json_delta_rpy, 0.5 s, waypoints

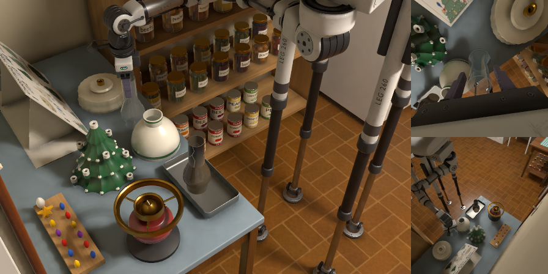R 479 -477 901, 0 0 -100, -68 -73 0, 63. Camera 1197 402 1774, -56 -45 -70, -63 78 0

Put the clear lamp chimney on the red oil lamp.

{"arm": {"position": {"x": -0.6, "y": 0.5, "z": -3.1}, "rotation": {"roll": -0.3, "pitch": 0.4, "yaw": 0.0}, "grip": 0.33}}
